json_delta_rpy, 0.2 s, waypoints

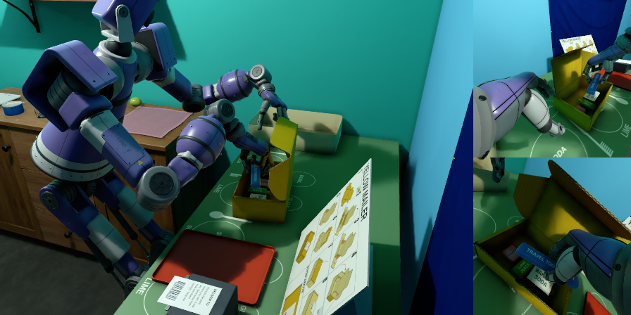R 474 35 877, -1 0 -100, 98 20 -1, 23, tips 15 28 124, 23 66 125, 6 66 125, -10 43 56. L 474 275 920, -10 -52 -85, -87 46 -18, 70, tips 15 -4 124, 24 -89 126, 7 -90 125, -10 -40 66. Base. Camera 679 -955 1461, -23 85 -47, 97 25 -2

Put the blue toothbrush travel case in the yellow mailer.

{"right": {"position": {"x": 8.2, "y": 22.7, "z": -70.2}, "rotation": {"roll": -0.2, "pitch": -0.4, "yaw": -9.9}, "grip": 0.10, "thumb": {"thumb_x": 0.8, "thumb_y": 12.9, "thumb_z": -3.7}, "index": {"index_x": -0.6, "index_y": -6.8, "index_z": -1.5}, "middle": {"middle_x": 0.5, "middle_y": -7.0, "middle_z": -2.4}, "ring": {"ring_x": 0.0, "ring_y": -0.4, "ring_z": 0.2}}, "left": {"position": {"x": -0.2, "y": 0.1, "z": -0.1}, "rotation": {"roll": -0.1, "pitch": 0.0, "yaw": 0.0}, "thumb": {"thumb_x": 0.1, "thumb_y": -0.1, "thumb_z": 0.0}, "index": {"index_x": 0.0, "index_y": -0.3, "index_z": 0.0}, "ring": {"ring_x": 0.0, "ring_y": 0.0, "ring_z": 0.1}}, "base": {"forward": -0.2, "left": 0.2, "turn_left": 0.0}}
